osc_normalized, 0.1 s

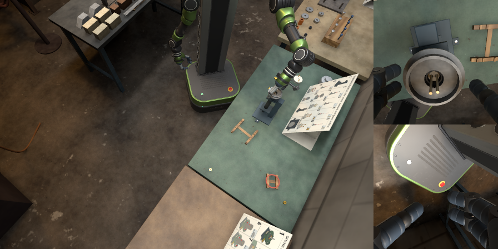R 100 -253 645, -4 54 -84, -72 57 40, 29, tips 0 -24 145, 12 23 147, -12 23 146. L 644 135 992, 0 -2 -100, 46 -89 2, 83, tips 0 50 145, 12 -50 147, -12 -50 147. Base. Camera 1198 -442 2042, -40 6 -92, 18 98 -2

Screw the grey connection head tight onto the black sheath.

[0.000, 0.000, 0.000, 0.000, 0.000, 0.000, 0.54, 0.000, 0.000, 0.000, 0.000, 0.000, 0.000, 0.000, 0.000, 0.000, 0.005, 0.002, -0.005, 0.016, 0.003, 0.280, -0.16, 0.000, 0.000, 0.000, 0.000, 0.000, 0.000, 0.000, 0.000, 0.000, 0.000, 0.000, 0.000]
